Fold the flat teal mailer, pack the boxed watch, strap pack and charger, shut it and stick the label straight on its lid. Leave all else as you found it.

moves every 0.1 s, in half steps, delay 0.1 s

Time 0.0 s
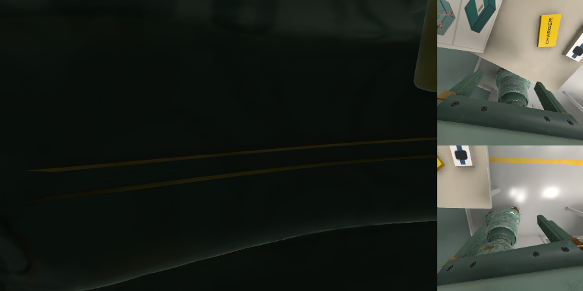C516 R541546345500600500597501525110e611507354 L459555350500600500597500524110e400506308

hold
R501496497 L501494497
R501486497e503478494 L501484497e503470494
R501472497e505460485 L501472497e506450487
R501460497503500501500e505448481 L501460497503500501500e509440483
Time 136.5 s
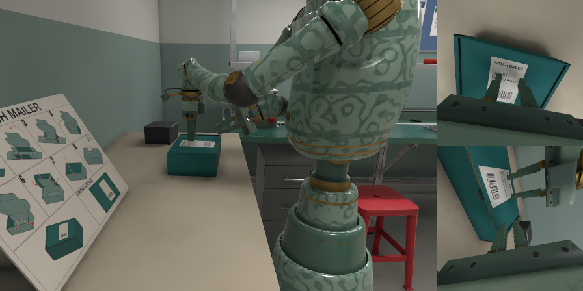C516 R494562526410544507456410503014e536520592 L476567507499600500505500600035e512519444

R492482611497502471500e540384593 L502514499
R492482611498502473500e561386582 L502510499
R496482609500500472500 L508490498
R497484599498500473500 L518474499
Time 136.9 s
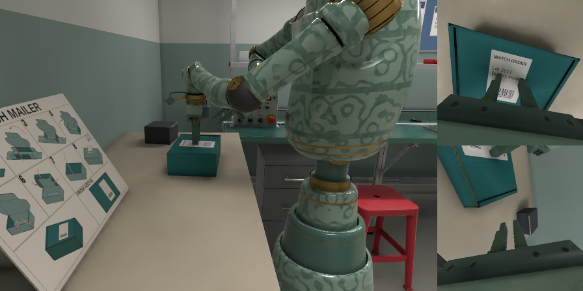C516 R492558550421561506439421505014e544495612 L478569507500600500505500600035e513521443

R497488559 L543482498
L560502496
R501500502499500498500 L542512497
R502500499 L515514498
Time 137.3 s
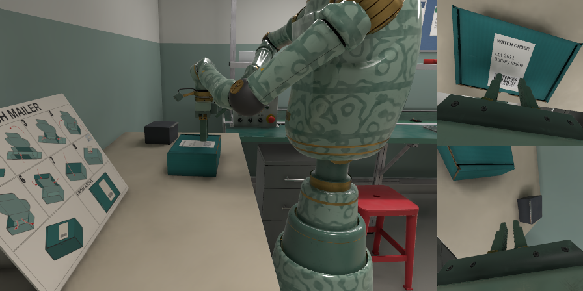C516 R492556564429570506430429505014e557484619 L486567506499600500505500600035e514523440

L503514501
hold
L500480500
L499456498
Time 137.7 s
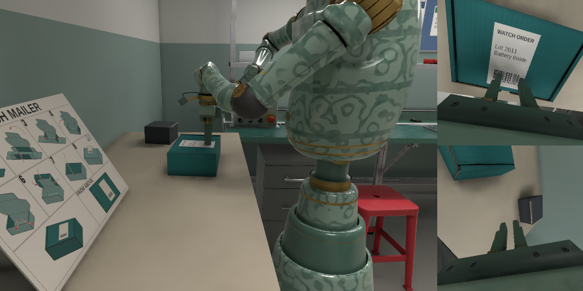C516 R492556564430571505429429506014e557484619 L488569506500600500505500600035e515525440

L500464500
hold
hold
hold
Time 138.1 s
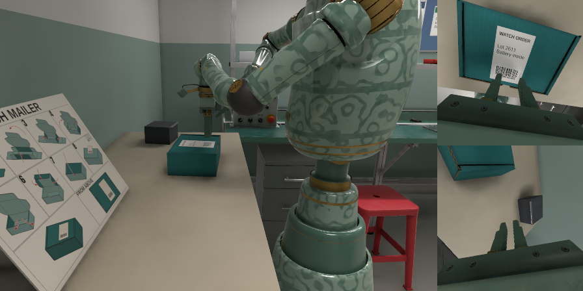C516 R492556563430571505429429506014e557484619 L488563506500600500505500600035e513522440

hold
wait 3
R500498500500500500540 L512476461500500500511
R500498500500500500540 L522450423500500500522
R501498497502500499540 L523442404e457460393
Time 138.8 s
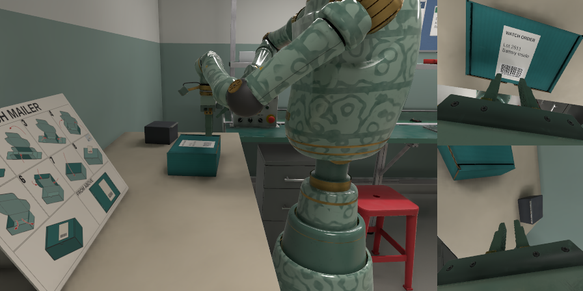C516 R492556564430571505429429506034e557484619 L490560501499600500505500600052e512522436

R501500497502500499531 L523442404499500498511
R500500500 L526442404
L527442406498500497512
L526440404e492446406
